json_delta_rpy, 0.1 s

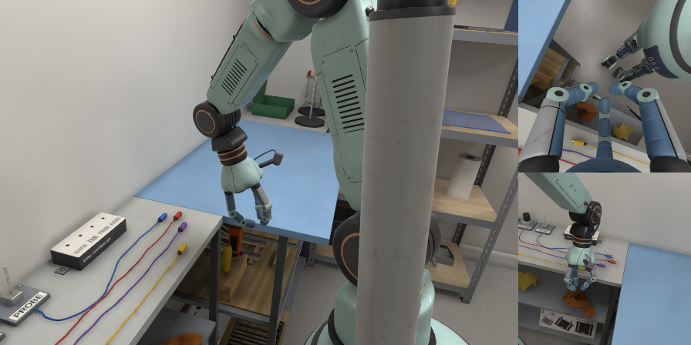R 260 -118 116, -37 -15 -92, -31 95 -3, 19, tips 0 -19 146, 14 8 145, -14 8 145. Base. Camera -88 482 556, 46 -78 -42, -84 -54 7

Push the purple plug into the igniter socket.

{"arm": {"position": {"x": 13.9, "y": 7.4, "z": 0.4}, "rotation": {"roll": -1.1, "pitch": -1.5, "yaw": 6.6}, "grip": 0.16}}
